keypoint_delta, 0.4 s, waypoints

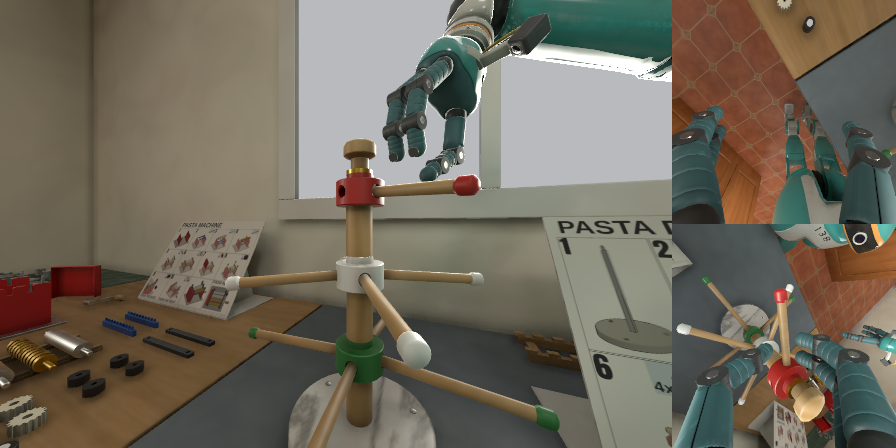R 86 -67 229, -42 87 -26, -70 -49 -52, 24, tips 0 -21 145, 12 20 147, -12 20 147. L -311 66 87, 1 100 0, 86 -1 51, 126, tips 0 75 145, 12 -74 147, -12 -74 147. Base. Head -31 0. Camera 256, 0 0 100, 100 0 0

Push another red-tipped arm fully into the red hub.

R537470531549512549536537574t500500500i500500500m500500500 L501500499498501502499499502 B500500500
